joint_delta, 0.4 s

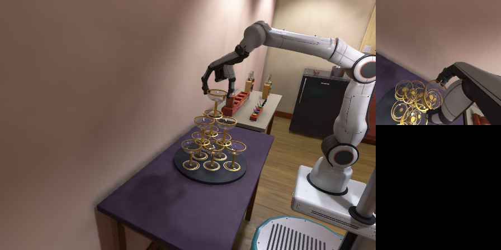R joints -14 -3 86 -32 73 -1, 603 116 381, -1 1 -100, 100 -7 -1, 90, tips 22 11 177, 34 122 178, 9 122 178, -14 61 80, -31 59 73. Torso joints 346. Base. Camera 245 1079 674, 42 -81 -42, -87 -48 5

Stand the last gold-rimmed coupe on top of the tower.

R500497513503488507485t500516499i499492500m500493499r500500500l501500501 B500500500
